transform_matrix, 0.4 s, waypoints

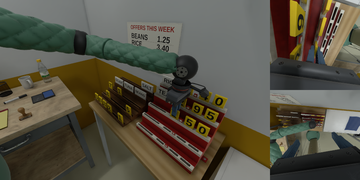R 654 -230 678, 0 0 -100, 0 -100 0, 110. L 633 -194 103, 0 0 -100, -95 30 0, 7. Camera 199 -256 474, 72 45 -53, 51 -86 -3
right matrix: 1.000 0.000 -0.002 0.654 0.000 -1.000 0.000 -0.230 -0.002 0.000 -1.000 0.678; gripper: 0.110
left matrix: -0.301 -0.954 0.000 0.633 -0.954 0.301 0.004 -0.194 -0.004 0.001 -1.000 0.103; gripper: 0.007

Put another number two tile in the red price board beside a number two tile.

left matrix: -0.301 -0.954 0.000 0.633 -0.954 0.301 0.004 -0.195 -0.004 0.001 -1.000 0.101; gripper: 0.022
